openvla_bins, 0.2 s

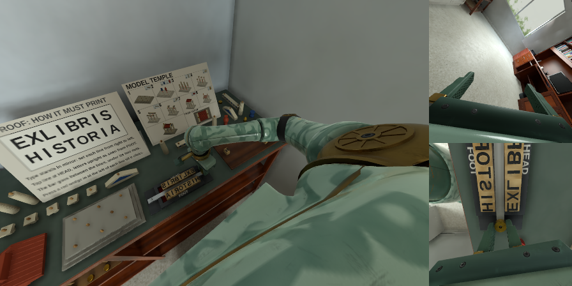R -48 115 614, 0 63 77, -69 -56 46, 24. L -239 771 349, 29 88 -39, -66 -11 -75, 110. Base. Head -38 51. Camera 1382, 0 -63 -78

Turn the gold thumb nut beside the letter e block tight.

128 128 128 129 181 192 0 128 128 128 128 128 128 255 128 128 128 128 128
